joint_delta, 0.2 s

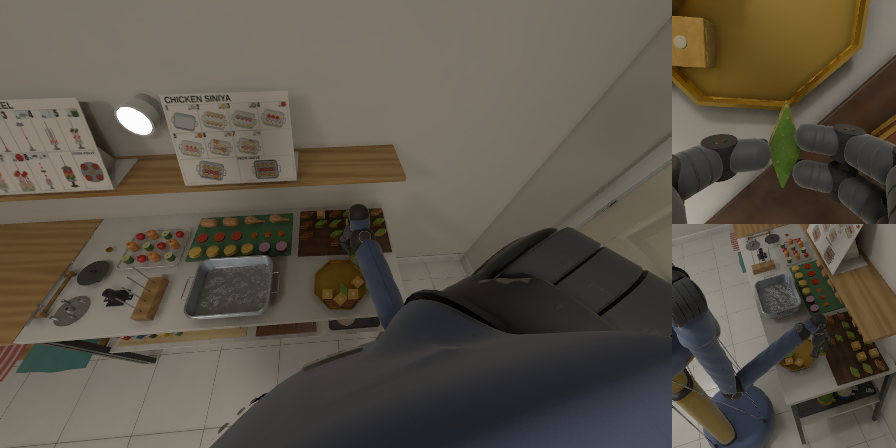R joints -5 3 10 115 12 -111 -37, 547 -366 69, 0 0 -100, 96 29 0, 16, tips 0 -21 158, 15 18 160, -15 18 159. Torso joints 930. Base. Head -29 52. Camera 119 -42 949, 54 -30 -79, -48 -88 0

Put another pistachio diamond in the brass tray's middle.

R477494479524487502494485t500503498i500497498m500497499 B500500500 E501500
